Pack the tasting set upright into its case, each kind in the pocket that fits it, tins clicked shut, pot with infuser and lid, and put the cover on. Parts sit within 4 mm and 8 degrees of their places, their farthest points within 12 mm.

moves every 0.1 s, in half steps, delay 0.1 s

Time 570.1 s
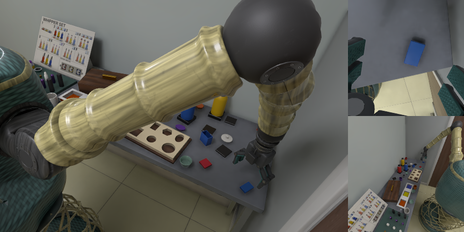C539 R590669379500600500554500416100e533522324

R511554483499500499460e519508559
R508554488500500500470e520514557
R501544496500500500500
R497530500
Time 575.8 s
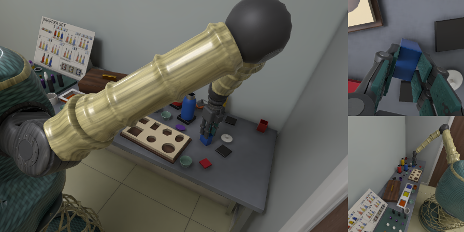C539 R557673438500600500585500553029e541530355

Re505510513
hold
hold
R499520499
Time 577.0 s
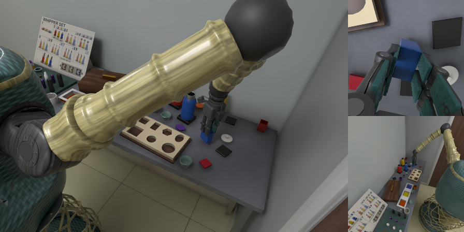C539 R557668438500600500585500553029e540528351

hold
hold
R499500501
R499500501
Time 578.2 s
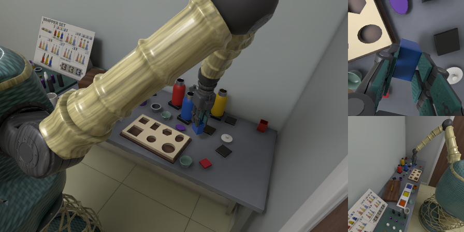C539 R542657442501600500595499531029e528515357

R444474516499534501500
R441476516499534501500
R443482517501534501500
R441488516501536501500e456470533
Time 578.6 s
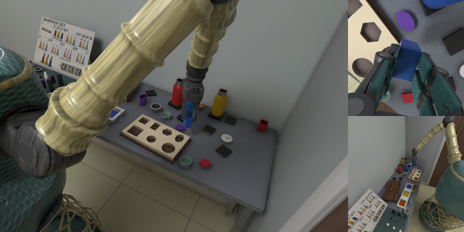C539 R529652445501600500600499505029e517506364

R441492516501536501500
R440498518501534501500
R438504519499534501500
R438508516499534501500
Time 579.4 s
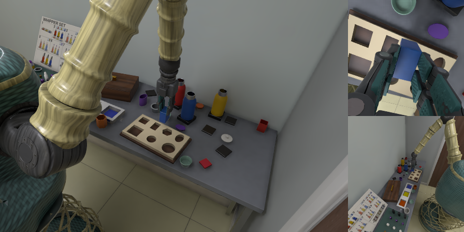C539 R503656452501600500588499453029e493497387

R455524513499512501500
R473522505499504501500
R490514502
hold
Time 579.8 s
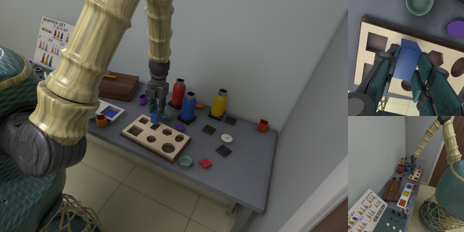C539 R497661454500600499586499448029e488498395

hold
hold
hold
R498508493
R498516487
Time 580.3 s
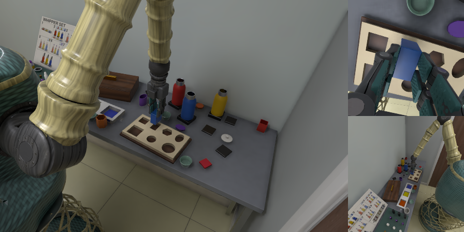C539 R497661454500600499586500448029e488499395

R498522487501500499500
R498526490e505512518
R498526496e508514518
R500522500e505512518
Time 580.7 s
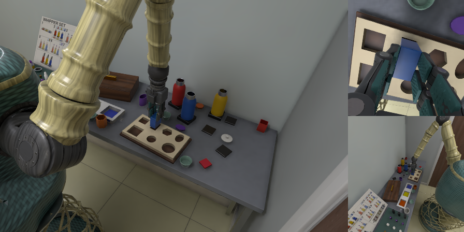C539 R496666452501600500586499448029e489501399

R500518500e503510517
R499514499e500508514
Re499504507
hold
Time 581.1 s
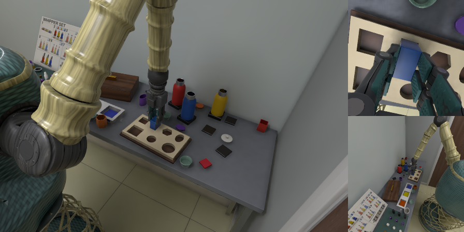C539 R497670451501600500586499448029e490503402

R500502500
hold
R500500500500500500527
hold
hold
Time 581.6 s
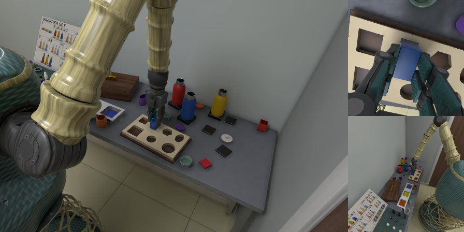C539 R497670451501600500586499448037e490503402

hold
hold
R501490499
R507478493
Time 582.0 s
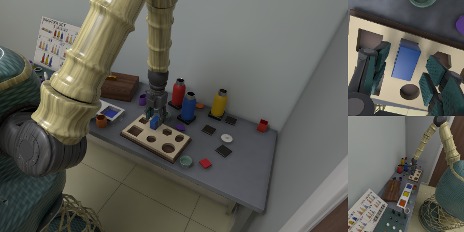C539 R497670451501600500586499448056e490502401

R522470479
R541470465500502500500
R561478450503508497500
R572488438504514496500
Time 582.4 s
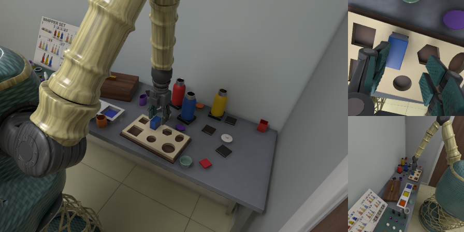C539 R503664446501600501585500447056e493499390

R574496435504518493500
R576502434504522493500
R577506435505522494500
R579508434505522494500
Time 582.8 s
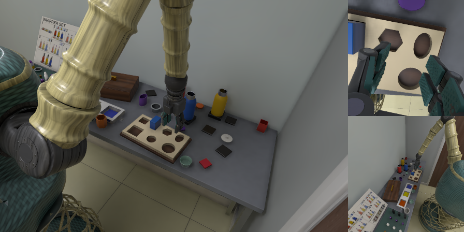C539 R520663431505600504576499435056e497497380

R578510431504522493500
R577512432505522491500
R576512434507520493500
R574514435505520494500
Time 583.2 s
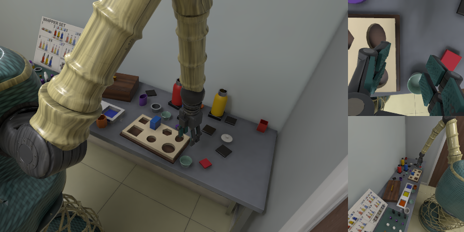C539 R537666417510599508565499424056e503498373

R569518441504516496500
R558518453503510494500
R537516469
R518514484499502499500
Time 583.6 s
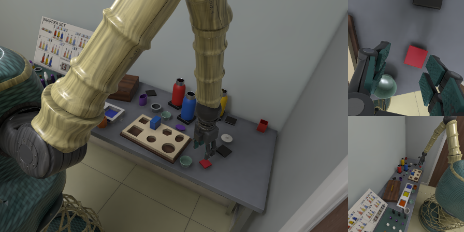C539 R551669405514598510557500418056e510502368

R507508493
hold
R500500500
hold
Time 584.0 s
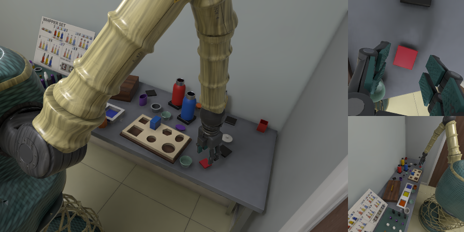C539 R553671403514599510556500417056e511503368

hold
hold
hold
R500500503
hold
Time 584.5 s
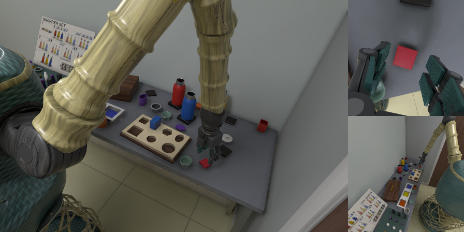C539 R553671403514599509556500417056e511503368

hold
hold
R499508499
R500518497
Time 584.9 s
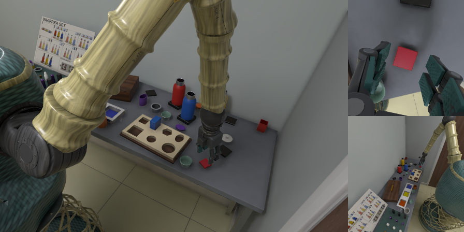C539 R553671403514599510556500417056e511503369

R500532497500502500500
R499540499
R499538499
R499528499
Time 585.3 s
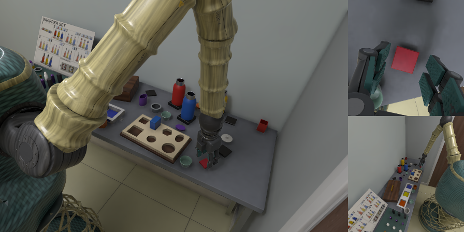C539 R553679403514599509555500417056e516508376

R497520500
R499516501
hold
R500502500500502500500
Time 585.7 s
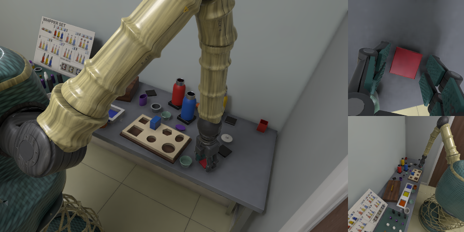C539 R553683403515599509555500417056e518511379

hold
hold
R497498500500500500472
hold
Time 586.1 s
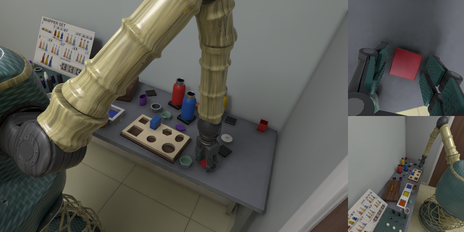C539 R553683403515599509555500416056e517511379

hold
R500500500
R500498500
R501488501
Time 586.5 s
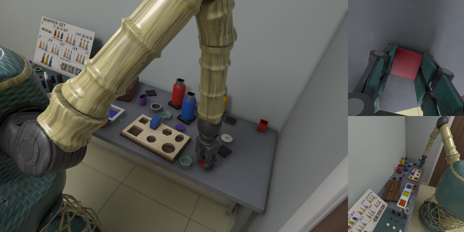C539 R553683403515599509555500416039e517511379

R507476507
R526466522
R545462537500498500500
R565464550500492500500e521504454
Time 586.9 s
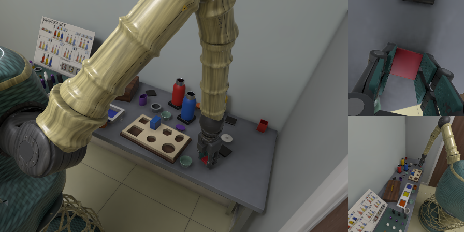C539 R557678406514599509555500416039e517508373

R578468560501488499500e534518452
R583472564501486499500e541528459
R583474567500484497500e544534467
R583478567500482497500e546540477
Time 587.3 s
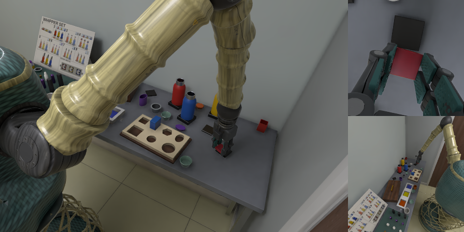C539 R574671420513599511563500422039e526514364

R583480564501482499500e548544484
R583480564501484499500e546548489
R584480565501484499500
R583480564501484499500
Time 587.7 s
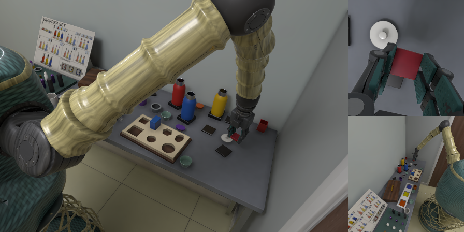C539 R593667434512599512573500432039e536525361

R583478564501482499500
R581480565500482497500
R581482565500484497500
R583482567501484499500
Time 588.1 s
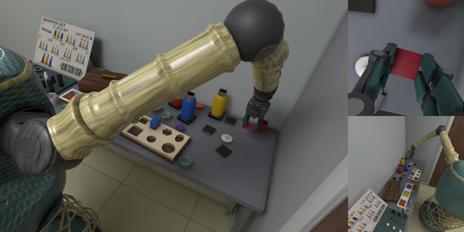C539 R611662449510599513582500442039e545538366

R583484564501484499500e534570537
R575490557501488499500e527566544
R565496550e519558548
R544502538501498496500
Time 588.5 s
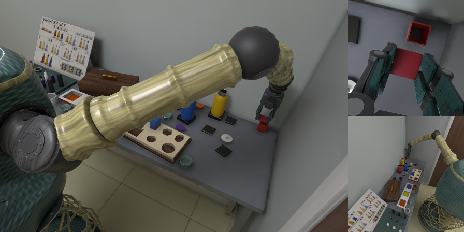C539 R629660462507599515587501451039e551553375

R523508522
R507504510
hold
R499498501500500500500
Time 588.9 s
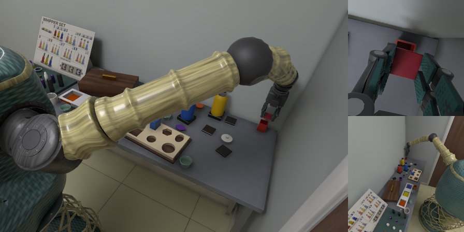C539 R634661467509598515587500451039e552556378

hold
hold
R497510506500498500500
R499522510
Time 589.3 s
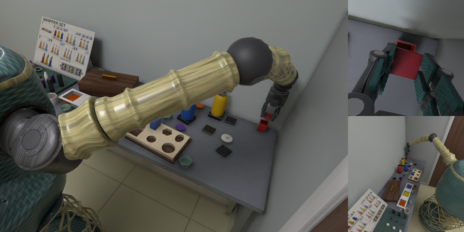C539 R634661467509598515588500452039e552557379

R500536511500496500500
R499544510
R499538504501498499500
R497524500
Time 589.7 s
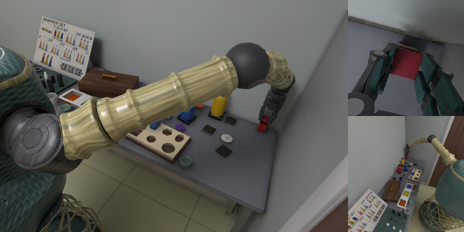C539 R634670469508598515589500454039e553562382

R499516499
R497518500
R497520500
R499528499
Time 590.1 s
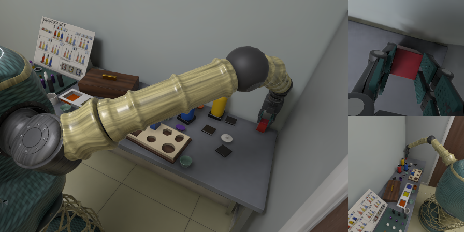C539 R634672469509598516589500454039e553563382

hold
hold
hold
R499520499
